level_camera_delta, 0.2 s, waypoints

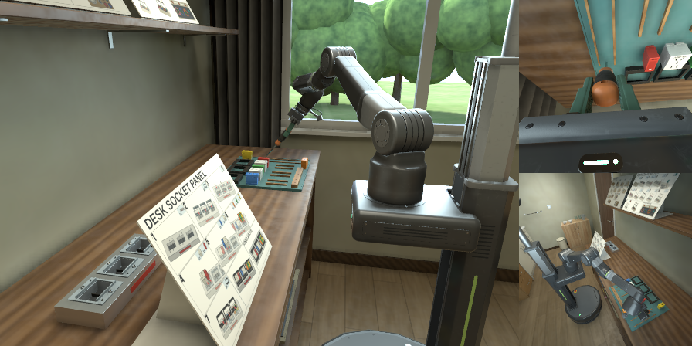R 126 396 1754, -51 85 11, -22 0 -98, 32. Base. Camera 541, 0 32 95, 100 0 0

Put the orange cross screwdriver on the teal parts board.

R519524496497500485497 B500500500
